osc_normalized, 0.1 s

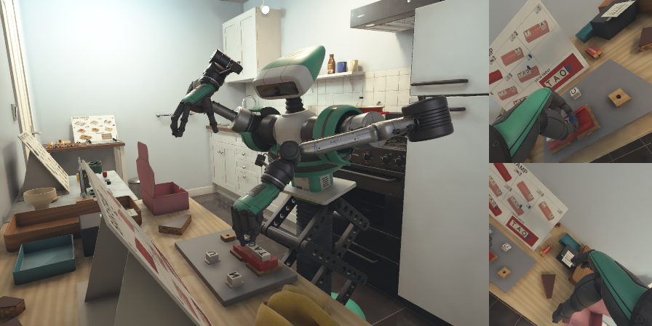R 496 31 290, 0 0 -100, 100 0 0, 96, tips 15 -12 123, 21 106 124, 4 106 125, -13 107 122, -28 104 102. L 522 293 54, 5 0 -100, -99 11 -5, 1, tips 15 -35 124, 16 -57 126, 7 -45 63, -10 -43 56, -22 -42 51. Base. Camera 931 864 371, -57 -80 -19, -81 59 -4

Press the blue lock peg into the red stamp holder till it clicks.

[0.000, 0.000, 0.000, 0.000, 0.000, 0.000, -1.00, 0.000, 0.000, 0.000, 0.000, 0.000, 0.000, 0.000, 0.000, 0.000, 0.000, 0.000, 0.000, 0.000, 0.000, 0.000, 0.003, -0.001, -0.011, 0.000, 0.000, 0.000, 1.00, 0.012, -0.050, -0.025, 0.014, 0.050, -0.033, 0.000, 0.000, 0.000, 0.000, 0.000, 0.000, 0.000, 0.000, 0.000, 0.000, 0.000, 0.000]
